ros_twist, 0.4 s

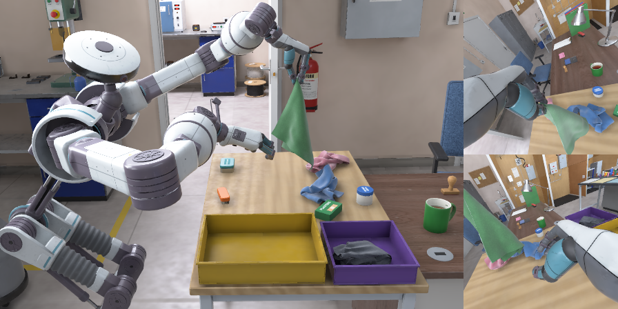R 678 -37 195, 38 64 -67, 86 -51 0, 40, tips 21 28 153, 30 88 154, 6 89 155. L 819 107 406, 8 4 -100, -92 -37 -9, 0, tips 21 -45 154, 32 -62 155, 6 -62 155. Base. Camera 621 -1490 757, -3 93 -37, 100 2 -3

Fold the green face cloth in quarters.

right_twist: {linear: {x: -0.001, y: 0.000, z: 0.000}, angular: {x: 0.00, y: 0.00, z: 0.00}}
right_gripper: {position: 0.040}
right_thumb: {thumb_x: 0.000, thumb_y: 0.000, thumb_z: 0.000}
right_index: {index_x: 0.000, index_y: 0.000, index_z: 0.000}
right_middle: {middle_x: 0.000, middle_y: 0.000, middle_z: 0.000}
left_twist: {linear: {x: 0.000, y: 0.000, z: 0.000}, angular: {x: 0.00, y: 0.00, z: 0.00}}
left_gripper: {position: 0.001}
left_thumb: {thumb_x: 0.000, thumb_y: 0.000, thumb_z: 0.000}
left_index: {index_x: 0.000, index_y: 0.000, index_z: 0.000}
left_middle: {middle_x: 0.000, middle_y: 0.000, middle_z: 0.000}
cmd_vel: {linear: {x: 0.000, y: 0.000}, angular: {z: 0.000}}
